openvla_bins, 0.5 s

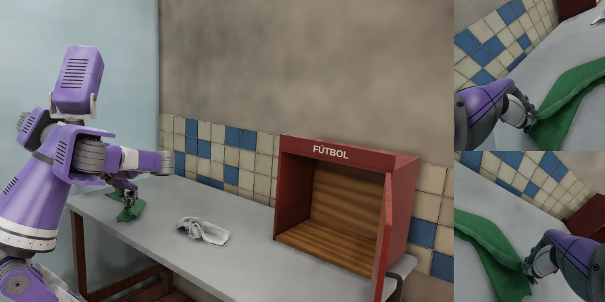R -426 233 1665, 2 97 25, 91 -12 39, 0, tips 14 38 125, 23 43 123, 5 49 126, -10 44 56. L -553 164 1934, 3 97 26, -91 13 -39, 0, tips 14 -37 125, 24 -48 125, 4 -47 125, -11 -43 55. Base. Camera 695, 3 -97 -23

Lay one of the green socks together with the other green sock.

117 156 130 127 127 130 1 128 128 128 128 128 128 128 128 128 128 128 128 116 156 130 128 128 129 0 128 128 128 128 128 128 128 128 128 128 128 128 128 128 128
